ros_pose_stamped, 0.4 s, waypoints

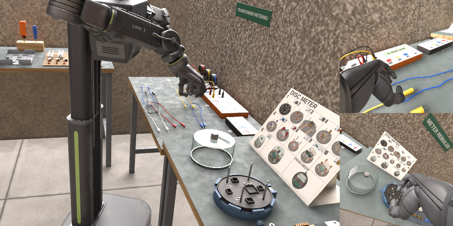R 397 -342 352, 0 0 -100, 98 17 0, 12, tips 14 22 91, 14 57 92, 5 37 62, -8 34 55, -18 33 50. L 366 449 63, 17 -51 -85, -95 -32 0, 11, tips 15 -23 91, 15 -56 91, 5 -37 62, -8 -34 56, -18 -33 50. Base. Camera 454 -1341 731, -11 91 -40, 98 16 8
right_pose: {position: {x: 0.3968, y: -0.3421, z: 0.3516}, orientation: {x: 0.643, y: 0.766, z: 0.001, w: 0.001}}
right_gripper: {position: 0.0120}
right_thumb: {thumb_x: 0.0143, thumb_y: 0.0221, thumb_z: 0.0907}
right_index: {index_x: 0.0143, index_y: 0.0567, index_z: 0.0918}
right_middle: {middle_x: 0.0054, middle_y: 0.0367, middle_z: 0.0622}
right_ring: {ring_x: -0.0080, ring_y: 0.0336, ring_z: 0.0554}
right_little: {little_x: -0.0179, little_y: 0.0326, little_z: 0.0500}
left_pose: {position: {x: 0.3659, y: 0.4493, z: 0.0628}, orientation: {x: 0.780, y: -0.561, z: 0.225, w: 0.164}}
left_gripper: {position: 0.0111}
left_thumb: {thumb_x: 0.0148, thumb_y: -0.0229, thumb_z: 0.0907}
left_index: {index_x: 0.0146, index_y: -0.0563, index_z: 0.0914}
left_middle: {middle_x: 0.0053, middle_y: -0.0370, middle_z: 0.0623}
left_ring: {ring_x: -0.0085, ring_y: -0.0339, ring_z: 0.0556}
left_little: {little_x: -0.0181, little_y: -0.0325, little_z: 0.0503}
base: {forward: 0.0000, left: 0.0000, turn_left: 0.000}

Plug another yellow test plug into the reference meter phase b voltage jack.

right_pose: {position: {x: 0.3957, y: -0.3418, z: 0.3520}, orientation: {x: 0.643, y: 0.766, z: 0.002, w: 0.001}}
right_gripper: {position: 0.0118}
right_thumb: {thumb_x: 0.0143, thumb_y: 0.0214, thumb_z: 0.0906}
right_index: {index_x: 0.0149, index_y: 0.0567, index_z: 0.0917}
right_middle: {middle_x: 0.0054, middle_y: 0.0368, middle_z: 0.0623}
right_ring: {ring_x: -0.0080, ring_y: 0.0335, ring_z: 0.0554}
right_little: {little_x: -0.0178, little_y: 0.0326, little_z: 0.0501}
left_pose: {position: {x: 0.3644, y: 0.4481, z: 0.0360}, orientation: {x: 0.781, y: -0.559, z: 0.224, w: 0.162}}
left_gripper: {position: 0.0110}
left_thumb: {thumb_x: 0.0148, thumb_y: -0.0230, thumb_z: 0.0907}
left_index: {index_x: 0.0146, index_y: -0.0562, index_z: 0.0914}
left_middle: {middle_x: 0.0052, middle_y: -0.0371, middle_z: 0.0629}
left_ring: {ring_x: -0.0086, ring_y: -0.0342, ring_z: 0.0548}
left_little: {little_x: -0.0185, little_y: -0.0325, little_z: 0.0503}
base: {forward: 0.0000, left: 0.0002, turn_left: 0.000}
